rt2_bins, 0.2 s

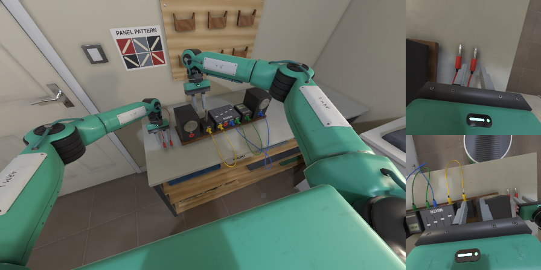R 652 -157 235, -34 -4 -94, -11 99 0, 31. L 666 61 36, -34 -4 -94, -10 100 -1, 32. Base. Camera 133 -22 635, 64 -18 -75, -28 -96 0

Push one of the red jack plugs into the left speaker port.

0 128 128 128 128 128 128 184 127 128 124 128 128 129 182 128 128 128
